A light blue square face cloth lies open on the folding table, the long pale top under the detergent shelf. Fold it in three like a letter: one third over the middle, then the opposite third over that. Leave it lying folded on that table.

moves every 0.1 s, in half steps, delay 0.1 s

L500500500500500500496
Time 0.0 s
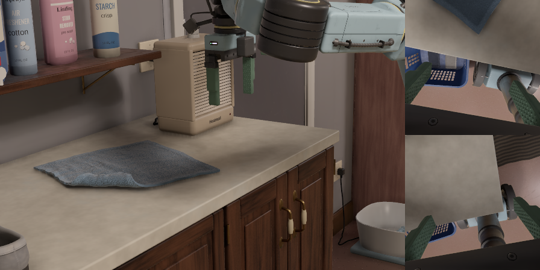C515 R541563661500600500559500581110e600517706 L509571575501600500560500580110e529529505

L491504500500498500500
L476508501500496500491
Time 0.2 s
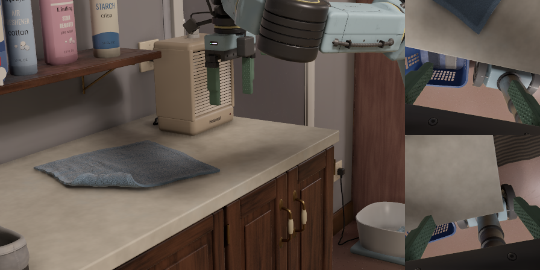C515 R541563661500600500559500581110e600517706 L509572575501600500560500580106e529529505

L452516502500494500500
L428526504501490502491
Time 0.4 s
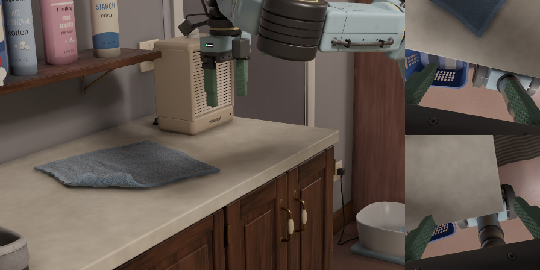C515 R541563661500600500559500581110e600517706 L505573575501600500558500581097e528529505

L414532504502484504500
L410536504500480504490
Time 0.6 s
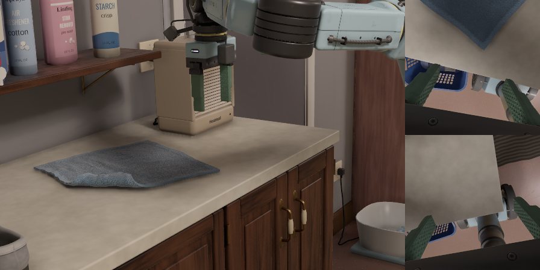C515 R541563661500600500559500581110e600517706 L497576576500600500554500584088e527528507

L411538506500480504500
L411540506502478504489
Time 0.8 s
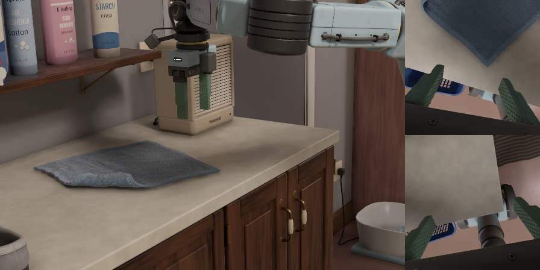C515 R541563661500600500559500581110e600517706 L487579576499600500548500588078e524528510

L412542505502478504500e475492540
L414544504500476504488
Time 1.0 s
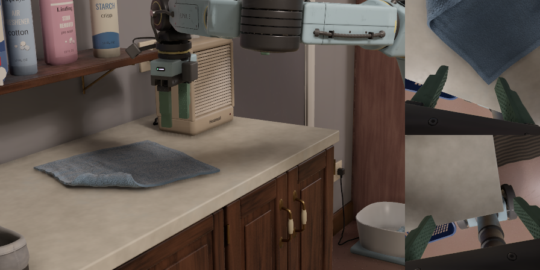C515 R541563661500600500559500581110e600517706 L478584576499600501540500591067e522528514

L415548506500476504500
L419554504502476504487
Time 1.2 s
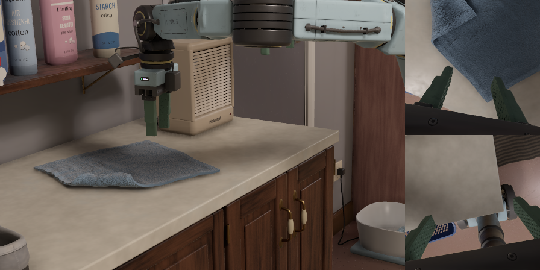C515 R541562661500600500559500581110e600517706 L469588577498600500532501595055e519527519

L423556504502478504500
L432560504502482504500
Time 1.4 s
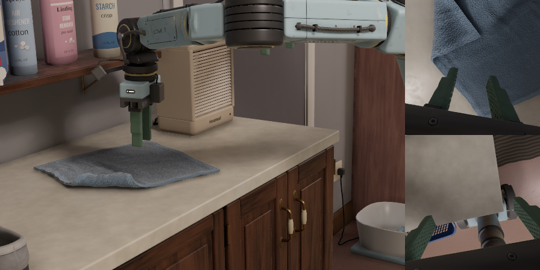C515 R541563661500600500559500581110e600517706 L460594577497600501524500597042e516528525

L448554504502490504500
L467540501
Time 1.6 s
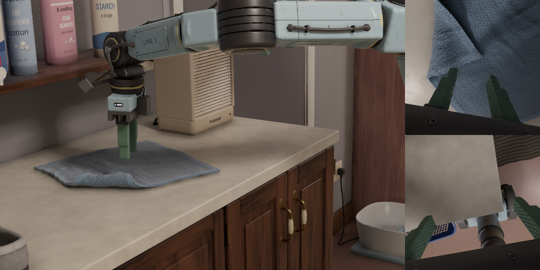C515 R541563661500600500559500581110e600517706 L453601578496600501518500598042e513530531

L482522500
L494508501
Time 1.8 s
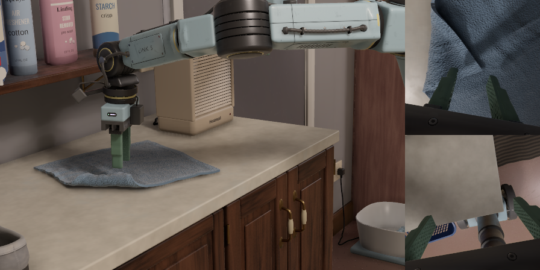C515 R541563661500600500559500581110e600517706 L450604578495600501518500598042e512532534

hold
hold
L500500500
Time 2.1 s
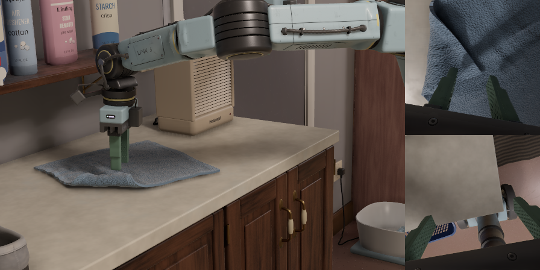C515 R541563661500600500559500581110e600517706 L450605578495600501518500598042e512533535

L500502500
L499506503
L499510503
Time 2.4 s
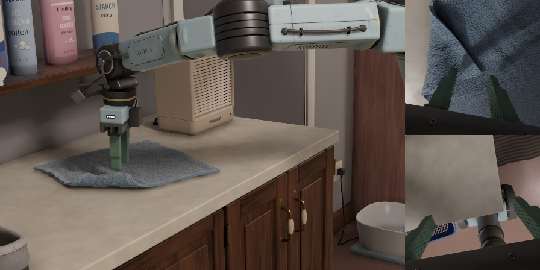C515 R541563661500600500559500581110e600517706 L450605578495600501518500598042e512533535

L499512503
L499510503
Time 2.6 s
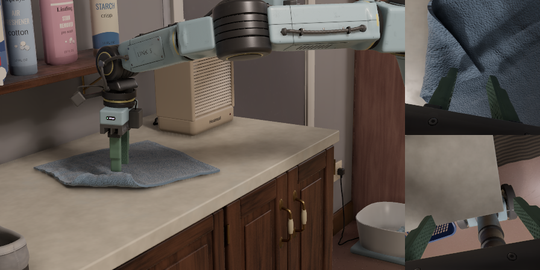C515 R541563661500600500559500581110e600517706 L450606578495600501518500598042e511534535

L499510503
L500510500
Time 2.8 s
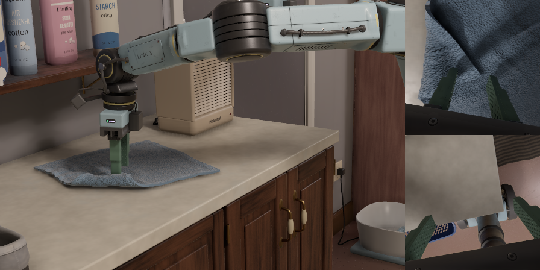C515 R541563661500600500559500581110e600517706 L450607578495600501518500598042e511534536

L500512500
L500512500
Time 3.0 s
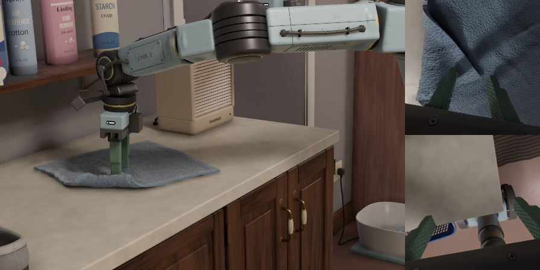C515 R541563661500600500559500581110e600517706 L450608578495600501518500598042e511535536

L500512500e497498508
L500510500
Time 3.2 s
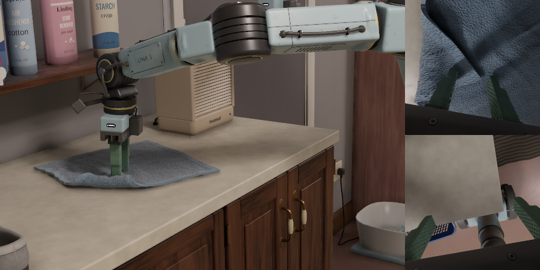C515 R541563661500600500559500581110e600517706 L450609578495600501518500598042e511535536

L500510500
L500498500
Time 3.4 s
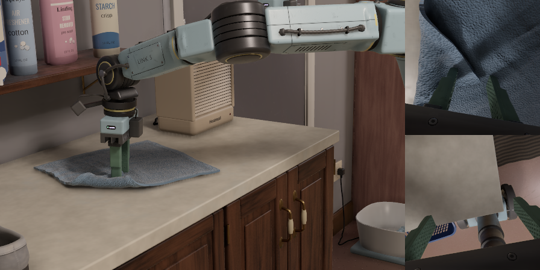C515 R541563661500600500559500581110e600518706 L450610578495600501518500598042e511535537

hold
hold
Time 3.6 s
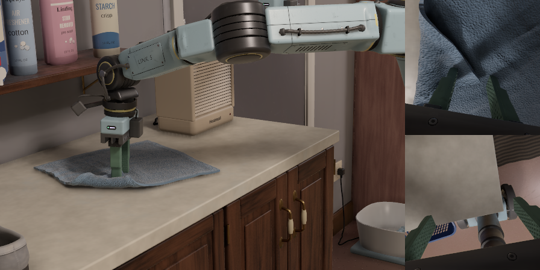C515 R541562661500600500559500581110e600517705 L450610578495600501518500598042e511534537

hold
hold
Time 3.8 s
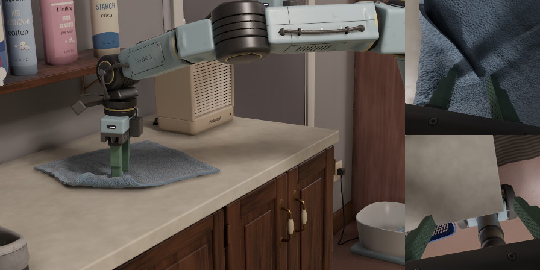C515 R541563661500600500559500581110e600517706 L450610578495600501518500598042e511534537

hold
L498502496500500500490
L498502492
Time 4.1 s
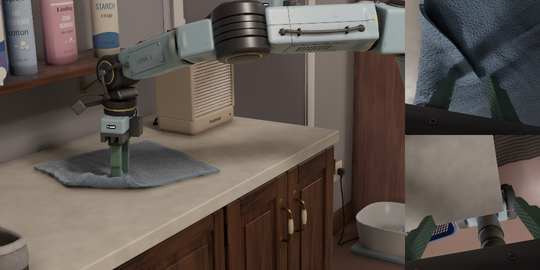C515 R541563661500600500559500581110e600517706 L450610578495600501518500598041e511534537

L498502488500498500486
L498502488
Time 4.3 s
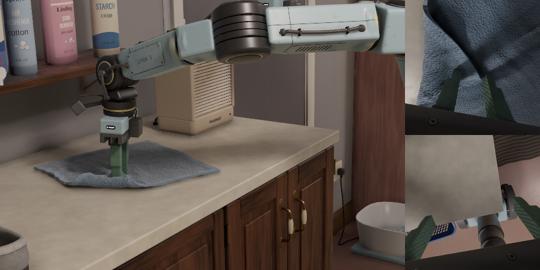C515 R541563661500600500559500581110e600517706 L450610577495600501518500598025e511535536

L499502489500500500490
L498502488
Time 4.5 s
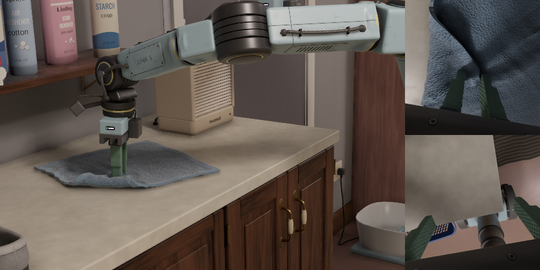C515 R541563661500600500559500581110e600517706 L449610576495600501517500599014e511535536

L497502490500500500495
L497502490500500500495
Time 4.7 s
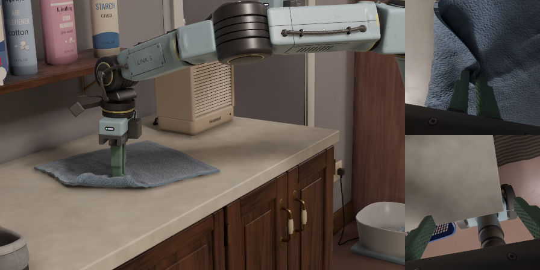C515 R541563661500600500559500581110e600517706 L449610575495600501517500599005e511535535

L499502494
hold
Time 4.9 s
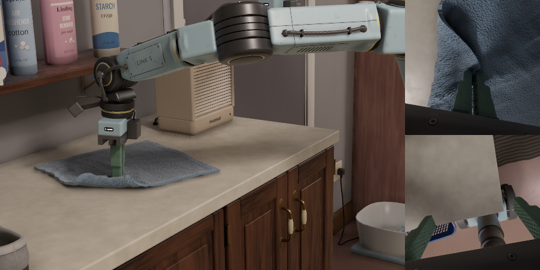C515 R541563661500600500559500581110e600517706 L449610574495600501517500598004e512535535

hold
hold
L499490494506500499500
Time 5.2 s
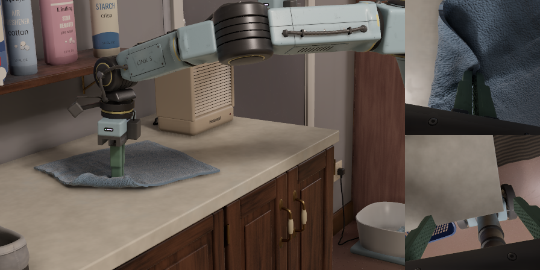C515 R541563661500600500559500581110e600517706 L449610574495600501517500598004e512535534

L496476488514500497500
L495464473522500495500
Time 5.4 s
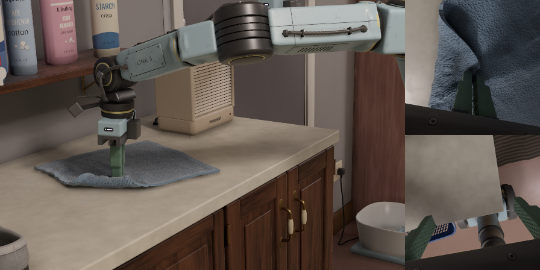C515 R541563661500600500559500581110e600517705 L449609573495600503517498598004e512535533

L491458457529500494500
L488468438524500494500
